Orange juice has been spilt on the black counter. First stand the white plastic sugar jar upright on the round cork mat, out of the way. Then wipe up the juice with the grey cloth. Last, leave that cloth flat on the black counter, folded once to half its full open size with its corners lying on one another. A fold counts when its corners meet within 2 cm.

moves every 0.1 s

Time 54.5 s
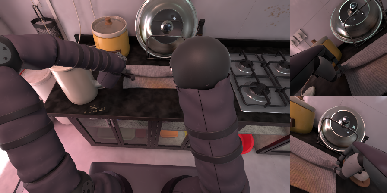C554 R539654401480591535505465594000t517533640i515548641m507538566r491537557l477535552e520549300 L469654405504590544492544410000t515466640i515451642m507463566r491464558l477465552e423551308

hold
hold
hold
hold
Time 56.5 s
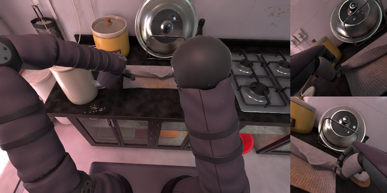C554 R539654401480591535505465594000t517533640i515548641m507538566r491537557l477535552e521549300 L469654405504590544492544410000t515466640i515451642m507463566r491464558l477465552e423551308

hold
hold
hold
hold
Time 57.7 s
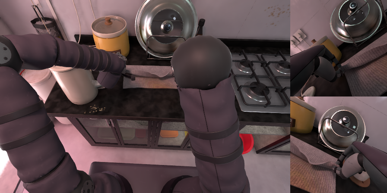C554 R539654401480591535505465594000t517533640i515548641m507538566r491537557l477535552e521549300 L469654405504590544492544410000t515466640i515451642m507463566r491464558l477465552e423551308

hold
hold
hold
hold
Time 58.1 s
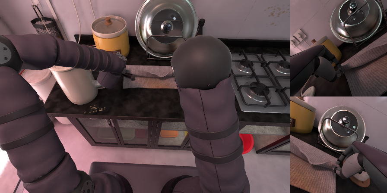C554 R539654401480591535505465594000t517533640i515548641m507538566r491537557l477535552e521549300 L469654405504590544492544410000t515466640i515451642m507463566r491464558l477465552e423551308

hold
R501501496501499500500 L501501495
R503503492501498500500 L502503489501501500500
R505506487500497500500 L503506482
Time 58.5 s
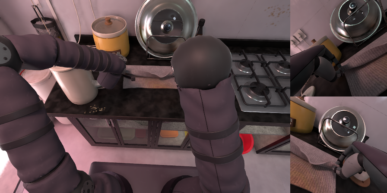C554 R540654401479591535504465594000t517533640i515548641m507538566r491537557l477535552e521549300 L469654404504590544492544410000t515466640i515451642m507463566r491464558l477465552e423551308

R506508484500496500500 L504508476502502500500
R507510481500495500500e508500504 L504510472502502500500
R507511481500495500500e508501505 L504511471502502500500
R506512481500495500500e506502505 L503512473
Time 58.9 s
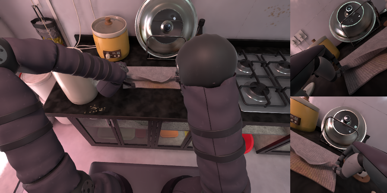C554 R541657396478591534499465594000t517533640i515548641m507538566r491537557l477535552e523549301 L470657397505589545490546412000t515465640i515451642m507463566r491464558l477465552e422551307

R505512483e505503505 L503512476501501500500
R504511486e502504505 L503511482501501500500
R502509489e500503505 L502509487
R501505493500499500500e500503504
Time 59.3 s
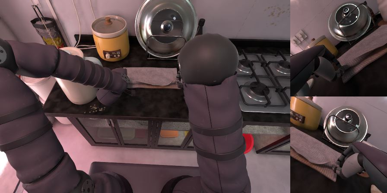C554 R542661391477591534497465594000t517533640i515548641m507538566r491537557l477535552e524549303 L471661391505588546489547412000t515465640i515451642m507463566r491464558l477465552e421551308

L500503496
hold
hold
hold
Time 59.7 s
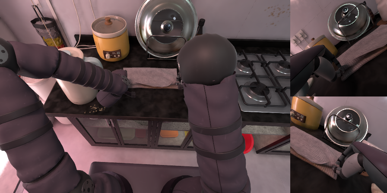C554 R543662390477591533496465594000t517533640i515548641m507538566r491537557l477535552e524550303 L471662390506588546489547412000t515465640i515451642m507463566r491464558l477465552e421552308

hold
hold
hold
hold
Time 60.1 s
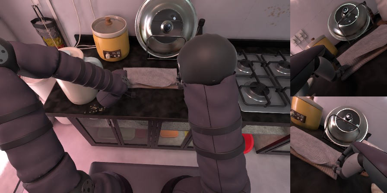C554 R543662390477591533496465594000t517533640i515548641m507538566r491537557l477535552e524549303 L471662390505588546489547412000t515465640i515451642m507463566r491464558l477465552e421552308

hold
hold
hold
hold
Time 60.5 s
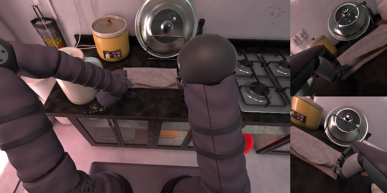C554 R543662390477591533496465594000t517533640i515548641m507538566r491537557l477535552e524549303 L471662390505588546489547412000t515465640i515451642m507463566r491464558l477465552e421552308

hold
Rt503537482i509462474m500500501r500499501 Lt504463482i508540474m500500501r500500501
Rt500520492i504480488m499500504r500498505l501498504 Lt502481492i504521487m500502506r500502505l501502504
Rt499499499i501504498m499496508r500499508l501498505 Lt500503499i501498497m500502511r500502506l501502505
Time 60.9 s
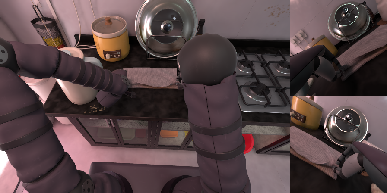C554 R543662390477591533496465594000t517533640i515548641m507537567r491535559l477534553e524549303 L471662390505588546489547412000t516466640i515451642m507463568r491465560l477465553e421552308

Rt498491500i500512499m500498507r500497510l501497508 Lt499510500i499489499m500501507r500504509l501503508
Rt497489501i499513500r500497508l500499506 Lt499512501i499489500r500502508l500501506
Rt498490501m500500503l500499505 Lt499510501i499491501m499500503l500501505
Rt500497500i500503500m500500506 Lt500503500i500498500
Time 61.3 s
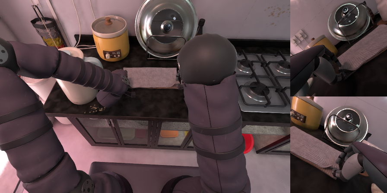C554 R543662390477591533496465594010t515523640i515562641m507535575r491532570l478532562e524549303 L471662390505588546489547412010t515477640i515439641m507465576r491468570l478468562e421552308

Ri500499500
Rt500501500i500498500 Lt500499500m500500502
Rt500501500 Lt500499500i500501500
hold
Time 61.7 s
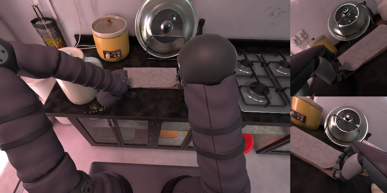C554 R543662390477591533496465594010t515523640i515561641m507535580r491532570l478531563e524549303 L471662390505588546489547412010t515477640i515439641m506465579r491468570l478468563e421552308

hold
R501500497498500500500 L499500497496500500500
R503501494495499500500 L497500496492500501500
R505502491491498499500 L495501493485500502500
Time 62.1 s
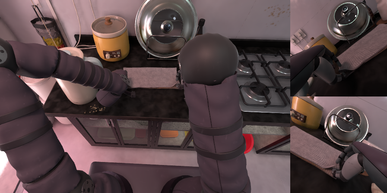C554 R543662390477592532496467594010t515523640i515560641m507535580r491532570l478531563e525549302 L470662389505590544489544411010t515477640i515439641m506465579r491468570l478468563e421551307

R506502488488497499500 L495502491480500503500
R507503486486497498500 L495502490478500502500
R507503484486497498500 L496501489479500502500
R507503483488498498500 L497499487483500501500
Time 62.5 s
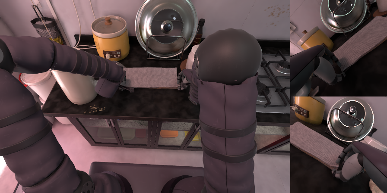C554 R544663385477596518493480598010t515523640i515560641m507535580r491532570l478531563e532545300 L468664386502597523489523403009t515477640i515439641m506465579r491468570l478468563e424547303

R506503481491498499500 L498499485487501500500
R506503480493499499500e512493492 L497500482491500500500
R505501480495499499500e510494491 L497501481494500500500
R503495480e508491486 L497496480
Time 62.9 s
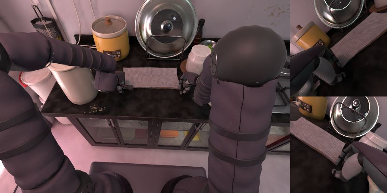C554 R546665379479597509491489599010t515523640i515560641m507535580r491532570l478531563e536543297 L467664380501599512489512401010t515477640i515439641m506465579r491468570l478468563e425545300

R501486481500500500500e509488479 L499487481499500500500
R499471485505501501500e509483468 L501471485503500499500
R497457490509502502500e510480459 L503457490506500499500
R496446495513502502500e510479452 L504446496508500499500
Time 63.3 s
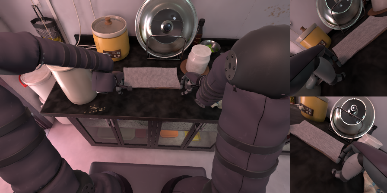C554 R546657375478597513492485599010t515523640i515560641m507535580r491532570l478531563e539538288 L467657375502599513489513402010t515477640i515439641m506465579r491468570l478468563e424541292

R495442498514503502500 L504440500509500499500
R495447500513503502500 L504445502508500499500
R496457501511502502500 L504455502507500499500
R497473501507501501500 L503471501
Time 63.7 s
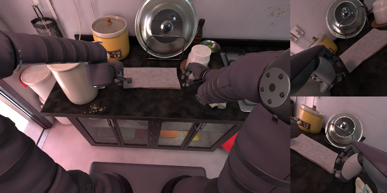C554 R547638375477593527495471596010t515523640i515560641m507535580r491532570l478531563e544530273 L470638375502598522489522403010t515477640i515439641m506465579r491468570l478468563e425534278

hold
hold
hold
hold
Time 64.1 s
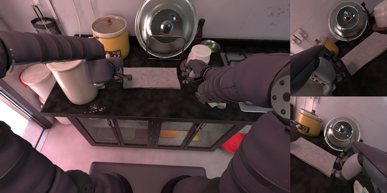C554 R544637376477593530495468595010t515523640i515560641m507535580r491532570l478531563e542532271 L469637377503597523489524403010t515477640i515439641m506465579r491468570l478468563e422536277

hold
L500499499
hold
hold
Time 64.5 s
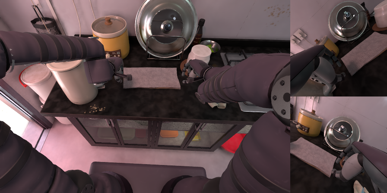C554 R544637376477593530495468595010t515523640i515560641m507535580r491532570l478531563e542532271 L469637377503597523489524403010t515477640i515439641m506465579r491468570l478468563e422536277

hold
hold
hold
hold
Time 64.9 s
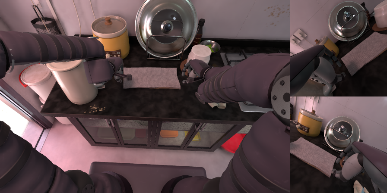C554 R544637376477593530495468595010t515523640i515560641m507535580r491532570l478531563e542532271 L469637377503597524489524403010t515477640i515439641m506465579r491468570l478468563e422536277

hold
hold
hold
hold
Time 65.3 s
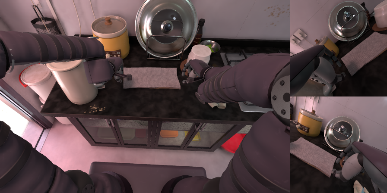C554 R544637376477593530495468595010t515523640i515560641m507535580r491532570l478531563e542532271 L469637377503597524489524403010t515477640i515439641m506465579r491468570l478468563e422536277

done
